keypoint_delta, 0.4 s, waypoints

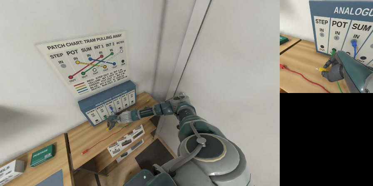R -229 686 313, -42 84 -35, -63 1 78, 1, tips 15 34 125, 17 56 126, 6 44 64, -10 41 57, -22 41 52. Base. Camera 735, 0 71 70, 100 0 0

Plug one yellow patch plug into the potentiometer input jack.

R510475499473490511485492508t502518494i502482493m500501499r500502498l500500500 B500500500
